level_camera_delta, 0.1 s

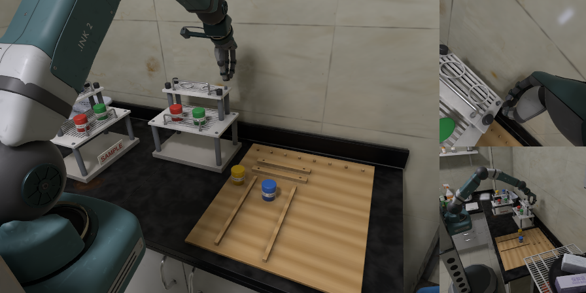R 1 323 922, 0 100 -1, 38 1 92, 12, tips 15 31 124, 23 59 125, 6 58 125. Base. Camera 601, -3 53 84, 100 6 0

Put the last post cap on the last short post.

R494495513501499499488t502515495i499492497m500494497 B500500500
